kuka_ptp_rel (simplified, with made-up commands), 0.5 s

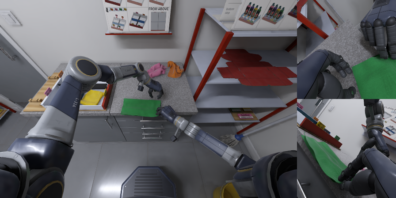R joints 78 41 -123 89 3 14 31, 475 -62 11, 48 49 -73, 51 52 68, 0, tips 12 35 126, 23 46 124, 6 49 124, -10 43 56, -22 41 51. L joints -2 88 -135 37 -11 52 96, 584 -47 52, 0 1 -100, 3 100 1, 27, tips 15 -26 124, 24 -68 125, 6 -68 125, -10 -40 66, -22 -39 59. Torso joints 652. Base. Head 0 52. Camera 108 -1 636, 61 0 -79, 0 -100 0

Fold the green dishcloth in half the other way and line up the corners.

L: PTP_REL {A1 -0.02, A2 -0.03, A3 0.00, A4 -0.08, A5 0.01, A6 0.04, A7 -0.01}
L: GRIP(27.1)
